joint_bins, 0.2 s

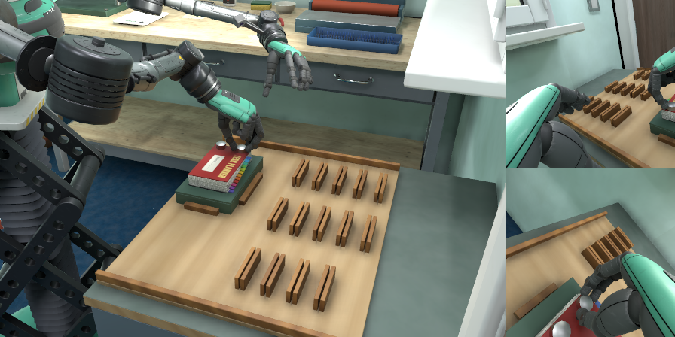R joints 78 36 -100 111 32 -75 91, 469 -50 83, 3 0 -100, 100 -5 3, 15, tips 16 33 124, 24 62 126, 7 63 126, -10 43 56, -22 42 51. L joints 62 39 -67 57 141 -60 -63, 573 129 137, -14 -61 -78, -55 71 -45, 96, tips 15 12 123, 21 -106 124, 4 -106 125, -13 -107 122, -28 -104 102. Torso joints 323. Base. Camera 446 -974 580, 5 86 -52, 100 -6 0

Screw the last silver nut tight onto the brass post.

119 106 137 113 130 82 175 1 128 128 128 128 129 128 128 128 128 128 128 129 128 127 130 127 128 128 127 128 128 127 255 128 128 128 128 128 128 128 128 128 128 128 128 128 128 128 129 128 128 128
